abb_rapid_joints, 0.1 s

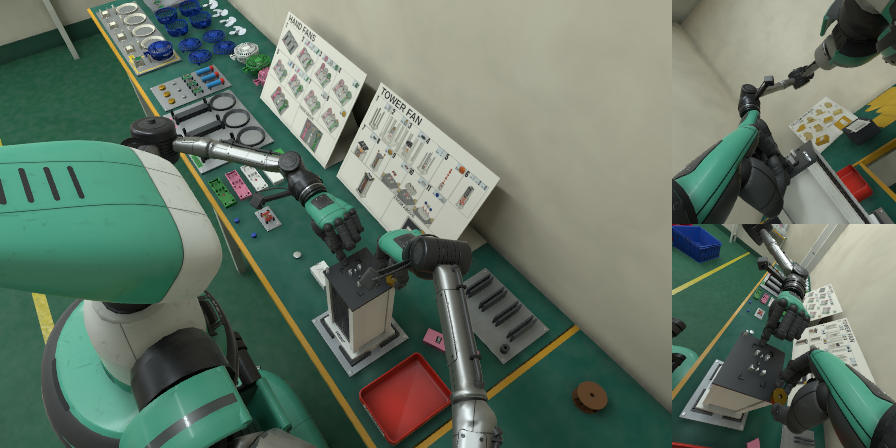R joints 118 57 -103 116 117 -56 -25, 427 -86 253, 0 -1 -100, 21 98 -1, 17, tips 13 26 124, 23 58 125, 6 57 125, -10 40 63, -21 39 57. L joints 63 62 -66 121 147 -36 -76, 378 -2 241, 0 -71 -71, 2 71 -71, 0, tips 21 -44 80, 17 -47 124, 6 -43 75, -10 -40 66, -22 -39 60. Torso joints 246. Base. Camera 117 -419 985, 31 53 -79, 83 -55 -4
T_ROB_R: MoveAbsJ [118.0,56.9,-102.5,115.6,116.9,-55.8,-24.7], vmax, fine, tool0;
T_ROB_R: g_MoveTo 16.7;
T_ROB_R: Set_thumb [13.3,26.2,123.9];
T_ROB_R: Set_index [23.2,58.4,124.5];
T_ROB_R: Set_middle [6.0,57.3,125.1];
T_ROB_R: Set_ring [-9.9,39.8,62.8];
T_ROB_R: Set_little [-21.0,39.4,56.6];
T_ROB_L: MoveAbsJ [62.6,61.5,-66.1,120.8,146.7,-36.3,-76.3], vmax, fine, tool0;
T_ROB_L: g_MoveTo 0.0;
T_ROB_L: Set_thumb [21.3,-44.0,80.4];
T_ROB_L: Set_index [17.3,-47.0,124.1];
T_ROB_L: Set_middle [6.1,-43.4,74.7];
T_ROB_L: Set_ring [-9.7,-40.4,66.2];
T_ROB_L: Set_little [-22.0,-38.9,59.9];
Set_torso [245.8];
Set_base [0.0,0.0,0.0];

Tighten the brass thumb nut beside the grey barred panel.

T_ROB_R: MoveAbsJ [125.5,58.9,-108.8,124.2,99.0,-50.3,10.8], vmax, fine, tool0;
T_ROB_R: g_MoveTo 2.0;
T_ROB_R: Set_thumb [16.6,40.0,120.2];
T_ROB_R: Set_index [22.5,52.4,122.7];
T_ROB_R: Set_middle [6.0,49.3,122.2];
T_ROB_R: Set_ring [-9.9,39.8,60.4];
T_ROB_R: Set_little [-20.4,40.4,55.1];
T_ROB_L: MoveAbsJ [62.3,61.3,-66.4,120.4,146.3,-36.3,-76.7], vmax, fine, tool0;
T_ROB_L: Set_thumb [21.5,-44.1,80.2];
T_ROB_L: Set_index [18.3,-40.2,121.2];
T_ROB_L: Set_middle [6.2,-43.1,75.4];
T_ROB_L: Set_ring [-9.5,-39.9,66.7];
Set_base [-0.1,0.1,0.0];
